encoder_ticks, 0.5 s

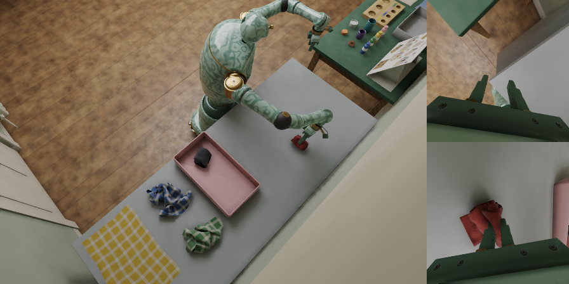R joints 108 35 -116 73 -134 126 -152, 542 -361 843, -33 -45 -83, -50 -67 55, 12. L joints 94 53 -71 97 132 -128 92, 536 305 930, -1 0 -100, 7 -100 0, 42. Torso joints 227. Base. Camera 156 -1112 2322, -8 40 -91, 98 19 0
3275,2449,727,2880,526,3482,320,12,3118,2653,1235,3152,3546,596,3096,42,227,0,0,2048

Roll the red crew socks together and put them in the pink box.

3263,2256,591,2689,523,3579,186,6,3118,2653,1235,3152,3547,596,3096,42,227,0,0,2048
